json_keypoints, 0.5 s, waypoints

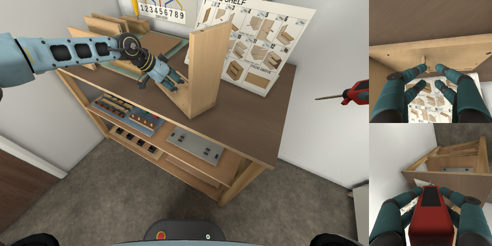R 361 -402 217, 65 0 -76, -58 64 -49, 29, tips 19 -22 129, 19 24 130, -19 26 130, -19 -25 130. L 604 29 58, 30 -60 -74, 89 45 -1, 15, tips 18 16 131, 19 -14 130, -19 -16 131, -19 17 131. Base. Head 0 52. Camera 123 -2 415, 62 0 -79, 0 -100 0
{"right": {"points": [283.4, -402.2, 308.9, 375.3, -417.9, 229.5, 346.6, -386.2, 205.2], "thumb": [18.9, -21.9, 129.3], "index": [18.6, 23.6, 129.8], "middle": [-18.6, 25.9, 130.2], "ring": [-18.6, -24.5, 130.3]}, "left": {"points": [568.3, 101.0, 147.7, 619.6, 37.2, 58.2, 588.7, 21.5, 58.5], "thumb": [18.4, 16.4, 131.0], "index": [18.6, -14.4, 130.0], "middle": [-18.6, -16.2, 130.6], "ring": [-18.6, 16.5, 131.3]}, "base": [0.0, 0.0, 0.000], "head": [0.000, 0.906]}

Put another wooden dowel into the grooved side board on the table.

{"right": {"points": [287.2, -401.6, 308.9, 374.7, -412.6, 225.6, 354.5, -390.4, 208.7], "thumb": [17.9, 14.2, 109.3], "index": [19.6, -28.4, 86.9], "middle": [-17.6, -28.0, 86.2], "ring": [-17.6, 28.5, 87.4]}, "left": {"points": [572.3, 103.3, 172.0, 627.9, 41.2, 83.0, 589.6, 22.0, 82.8], "thumb": [18.4, 16.3, 131.0], "index": [18.6, -22.7, 134.8], "middle": [-18.6, -16.3, 130.5], "ring": [-18.6, 16.9, 131.4]}, "base": [0.1, 0.1, 0.000], "head": [-0.002, 0.907]}
